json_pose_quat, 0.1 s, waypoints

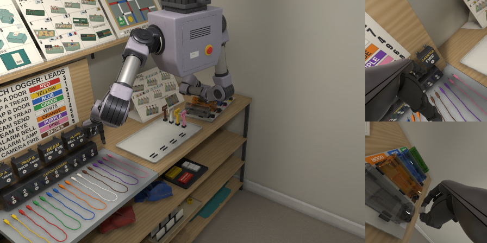R 251 -415 125, -37 -15 -92, 21 -97 7, 3, tips 15 34 123, 22 59 125, 5 45 63, -12 43 56, -28 40 51. L 246 377 204, 0 0 -100, -100 0 0, 96, tips 15 12 123, 26 -105 124, 5 -106 125, -16 -106 122, -40 -102 103. Base. Camera -1073 1016 1060, 65 -59 -49, -68 -73 -2
{"right": {"position": [0.251, -0.415, 0.125], "rotation": [0.057, 0.974, 0.098, -0.196], "gripper": 0.003, "thumb": [0.015, 0.034, 0.123], "index": [0.022, 0.059, 0.125], "middle": [0.005, 0.045, 0.063], "ring": [-0.012, 0.043, 0.056], "little": [-0.028, 0.040, 0.051]}, "left": {"position": [0.246, 0.377, 0.204], "rotation": [0.000, -0.707, 0.707, 0.000], "gripper": 0.096, "thumb": [0.015, 0.012, 0.123], "index": [0.026, -0.105, 0.124], "middle": [0.005, -0.106, 0.125], "ring": [-0.016, -0.106, 0.122], "little": [-0.040, -0.102, 0.103]}, "base": [0.000, 0.000, 0.000]}

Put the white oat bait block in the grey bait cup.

{"right": {"position": [0.252, -0.421, 0.105], "rotation": [0.078, 0.980, 0.036, -0.180], "gripper": 0.000, "thumb": [0.017, 0.043, 0.121], "index": [0.021, 0.050, 0.122], "middle": [0.005, 0.044, 0.064], "ring": [-0.012, 0.042, 0.056], "little": [-0.027, 0.040, 0.051]}}
